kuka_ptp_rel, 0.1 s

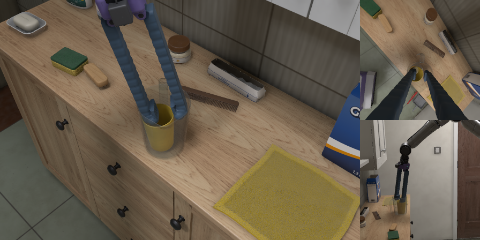R joints 54 46 83 -12 41 -45, 502 -750 124, 0 -24 -97, 0 -97 24, 35. Torso joints 197. Camera -92 -752 744, 67 -4 -74, -5 -100 1

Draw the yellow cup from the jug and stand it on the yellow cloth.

PTP_REL {A1 0.42, A2 0.92, A3 -1.95, A4 1.62, A5 2.23, A6 -1.60}
GRIP(36.1)
